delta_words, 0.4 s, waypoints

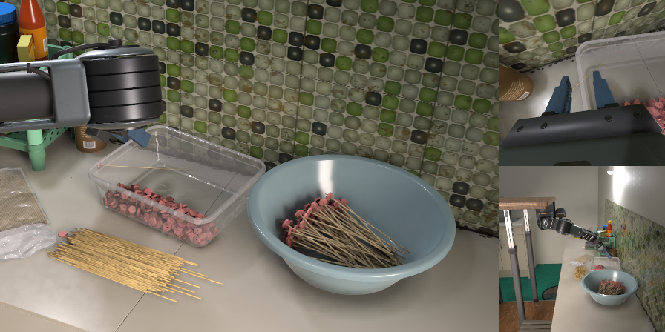R -193 707 1214, 45 73 51, 83 -14 -53, 38. Camera 794, 3 53 85, 100 -5 0

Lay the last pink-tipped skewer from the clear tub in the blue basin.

R right 0 tipaway 0 close 9
